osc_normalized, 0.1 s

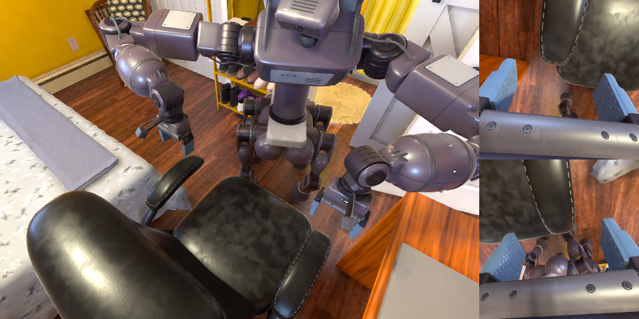R 522 -375 820, 8 -4 -100, -48 -88 -1, 94. L 717 107 818, 25 -13 -96, -45 -89 0, 94. Camera 1018 -78 1377, -63 -12 -77, -16 99 -1

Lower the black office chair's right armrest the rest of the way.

[0.000, 0.000, 0.000, 0.000, 0.000, 0.000, -1.00, 0.000, 0.000, 0.000, 0.000, 0.000, 0.000, -1.00]
